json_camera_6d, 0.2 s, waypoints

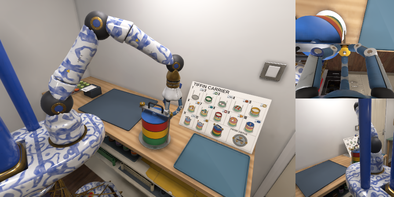R 113 72 746, 0 87 50, 47 44 -77, 22, tips 0 -19 146, 16 9 146, -18 10 146. Base. Camera 648, 0 -87 -50
{"arm": {"position": [0.113, 0.072, 0.746], "rotation": [0.884, -0.231, 0.406, 0.467, 0.438, -0.768], "gripper": 0.022, "thumb": [0.000, -0.019, 0.146], "index": [0.016, 0.009, 0.146], "middle": [-0.018, 0.010, 0.146]}, "base": [0.000, 0.000, 0.000]}

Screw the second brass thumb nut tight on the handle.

{"arm": {"position": [0.113, 0.071, 0.746], "rotation": [0.921, -0.192, 0.338, 0.389, 0.457, -0.800], "gripper": 0.007, "thumb": [0.000, -0.001, 0.137], "index": [-0.005, -0.003, 0.133], "middle": [0.004, -0.003, 0.133]}, "base": [0.000, 0.000, 0.000]}
